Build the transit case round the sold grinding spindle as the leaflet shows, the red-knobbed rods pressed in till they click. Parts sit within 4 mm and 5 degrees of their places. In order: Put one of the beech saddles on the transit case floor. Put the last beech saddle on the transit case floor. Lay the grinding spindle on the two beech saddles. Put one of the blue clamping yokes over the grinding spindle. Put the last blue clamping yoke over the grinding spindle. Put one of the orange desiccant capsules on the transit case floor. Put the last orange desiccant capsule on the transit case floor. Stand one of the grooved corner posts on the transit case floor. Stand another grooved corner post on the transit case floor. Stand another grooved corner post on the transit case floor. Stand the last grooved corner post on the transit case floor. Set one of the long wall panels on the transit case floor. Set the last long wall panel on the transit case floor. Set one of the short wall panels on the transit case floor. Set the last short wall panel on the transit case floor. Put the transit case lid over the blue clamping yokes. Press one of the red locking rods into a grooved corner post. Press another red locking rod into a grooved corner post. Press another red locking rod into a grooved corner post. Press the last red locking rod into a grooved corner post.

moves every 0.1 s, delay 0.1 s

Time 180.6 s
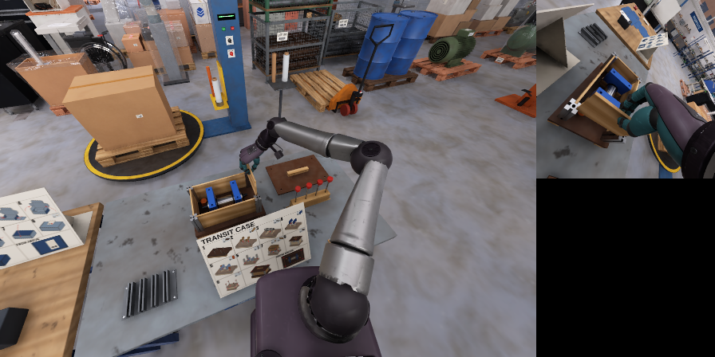C550 R481657392493599508407496463001t516536624i524553625m507552625r490543555l478542551e571588341

hold
R500506499
R500514499e501513504
R500525499e501518505
R501533499
R501541499
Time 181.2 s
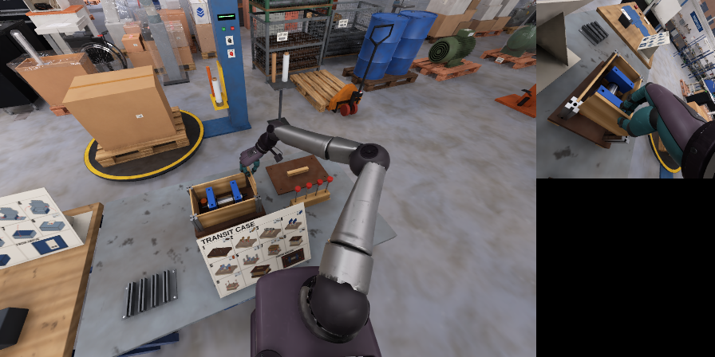C550 R481662392493599508407496463001t516536624i524553625m507552625r490543555l478542551e571591342

R500544499
R500544499
R500540499
R501531499
R501522499
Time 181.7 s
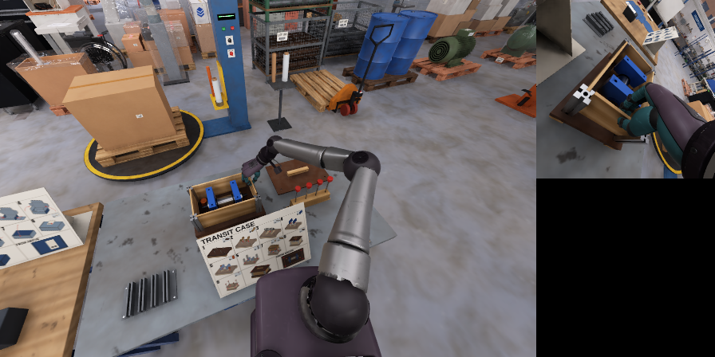C550 R481680392493599508407496463001t516536624i524553625m507552625r490543555l478542551e571600345

R501513499
hold
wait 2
Rt501508498i499496499m499496498
R501499499t500499500i500499500m500499500
R501492499t500498500i500502500m500502500
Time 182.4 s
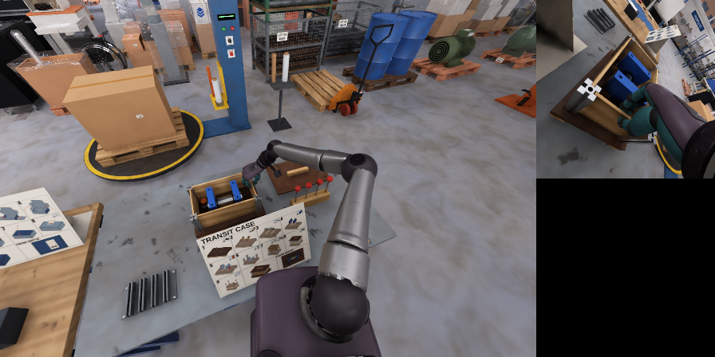C550 R481684393493599508407496463002t516536624i524553625m507552625r490543555l478542551e570604346

R501483499t500496500i500504500m500504500
R506471503500504500500t500491500i500513500m501515500r500499502l500499501
R513464508500509500500t500479500i500519500m500525500r501496504l501497503
R525468518499517500500t499485500i500520500m499520500r500499505l501498506
R535479526499524499500i499513500r500499503l501498505
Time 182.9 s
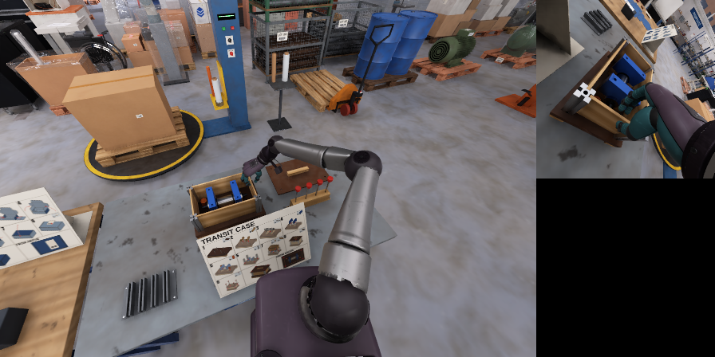C550 R484675394493599509405496468036t516520624i525569625m508573626r490541558l478540553e573596343

R543492532498529499500r500501504l500500502e521489487
R546501534498531499500r500501503l500500502
R546507535498531500500r500501503
R546511535498531500500r500500502
R546515535498531500500l501500502
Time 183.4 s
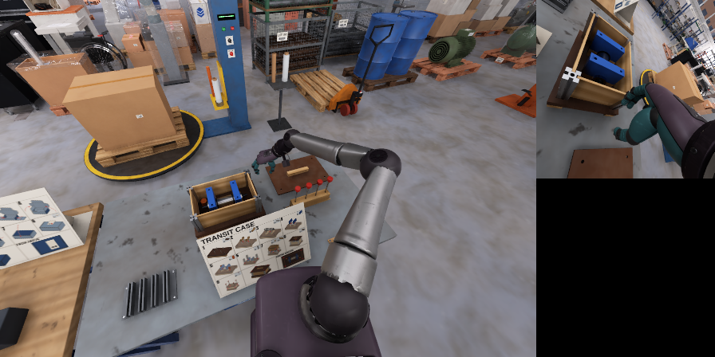C550 R499673406497600508400497505048t515515624i524578625m506579625r490542563l478539558e579593339

R546517535499531499500r500499501
R545519534499531500500r500499501
R545521534499531500500r500499501
R545523534498531500500
R545525534498531500500
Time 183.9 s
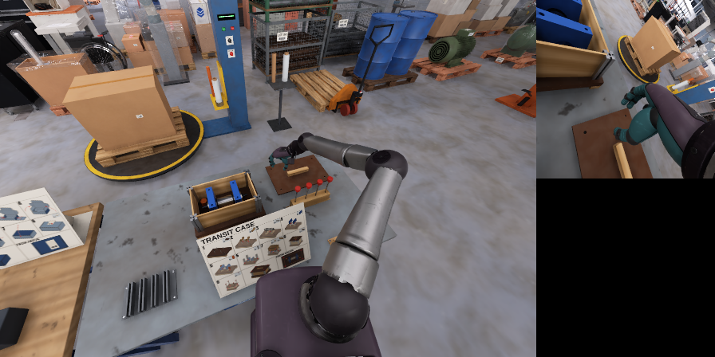C550 R518680421500600505412498548048t515515624i524578625m506579625r490541565l479539559e582593337

R544527534499531500500
R544529534499530501500
R543531533499529501500
R542534531499528501500
R536536527499525500500
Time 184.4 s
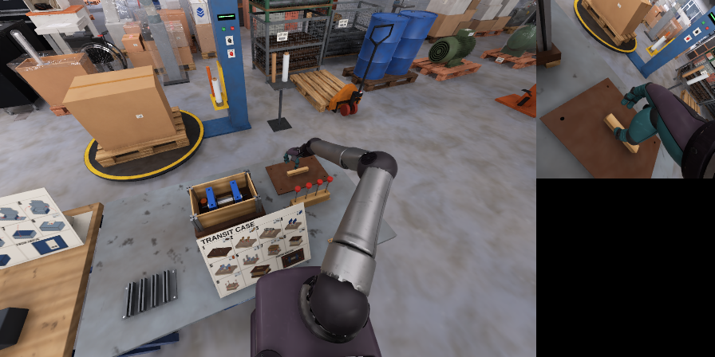C550 R536692436500600501441499581048t515515624i524578625m506579625r490540566l479539560e578598341

R529536522500521500500
R519532515500514500500
R510526508
R504516503
R501508500500501500500
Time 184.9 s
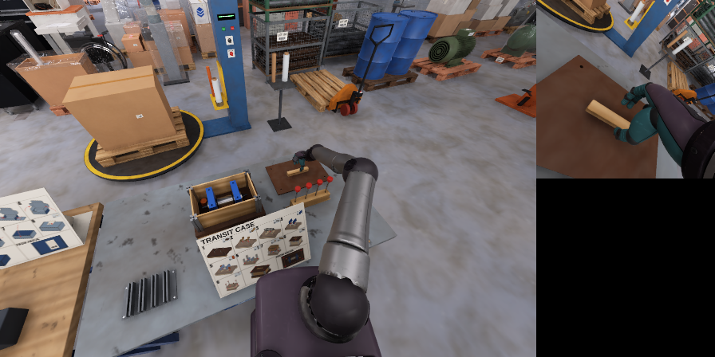C550 R548706445500600500465500594048t515515624i524578625m506579625r490540566l479539560e572608345

hold
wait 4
R499499499
hold
R499499498
hold
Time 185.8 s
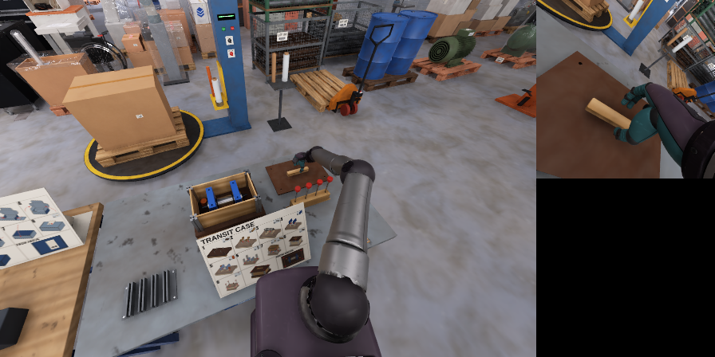C550 R548709445500600500466500594048t515515624i524578625m506579625r490540566l479539560e571610345

hold
R500499499
hold
R500500499t500505500i500495500m500495500
R500506498
R500512498501501499500i500495500m500495500
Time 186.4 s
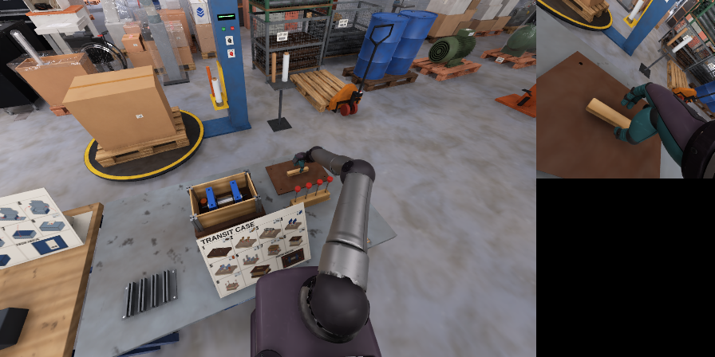C550 R548709445500600500466500594043t515518624i524576626m506576625r490540566l479539560e571610345

R500517498t500504500i500495500m500495500
R499519499i500495500m500495500
R500516499500500500500t500503500i500495500m500495500
R500511499t500504500i500495500m500495500
Ri500495500m500495500
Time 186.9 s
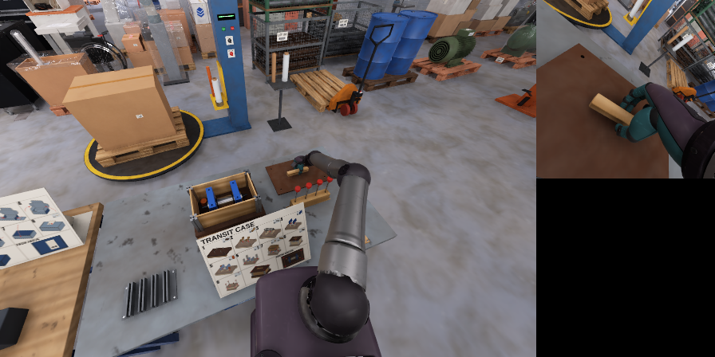C550 R548715445500600500467500594030t515523624i524568626m506568625r490540566l479539560e570615346

Rt500504500i500494500m500495500
R500500499t500504500i500499500m500497500
Rt500504500m500500499
Rt500504499i499495499m500496499
Rt501516495i499488497m499490496r500500498l500500498
Rt503528489i498482494m499484493r500500497
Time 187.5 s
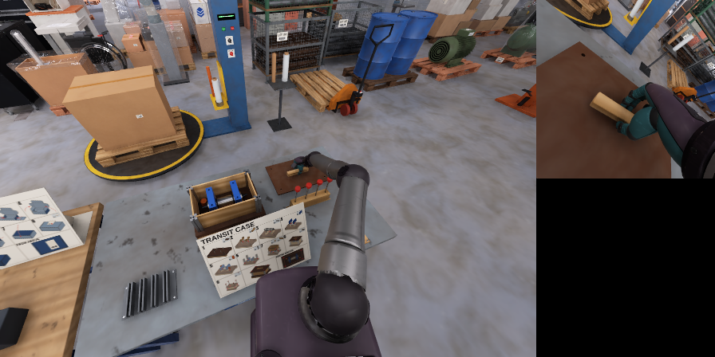C550 R548717445500600500466500594021t515528624i524564626m506564625r490540565l479539559e570616346

Rt504531487i497481493m499483492r500500497l501500497
Rt504532487r500500497
Ri497481493m499483493r500500497l501501498
Rr500500497l500500498
R500498499r500500497l500500498
R500490498
